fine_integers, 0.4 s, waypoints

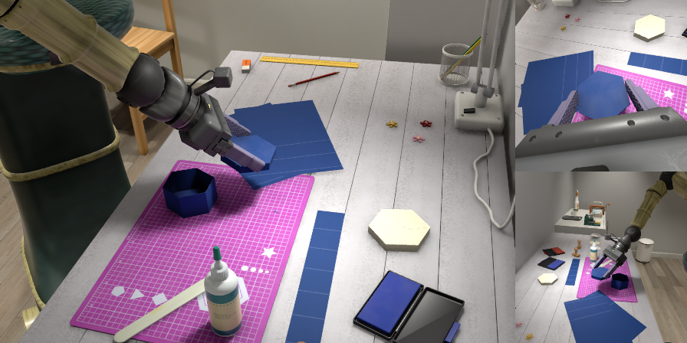R 466 249 776, 14 69 -71, 97 -24 -4, 84. Camera 1182 -91 1311, -72 36 -59, 48 88 -6
46589,24876,77566,-19967,-15406,-7826,8355

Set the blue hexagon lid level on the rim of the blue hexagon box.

43825,16818,77390,-20198,-15461,-7409,8300
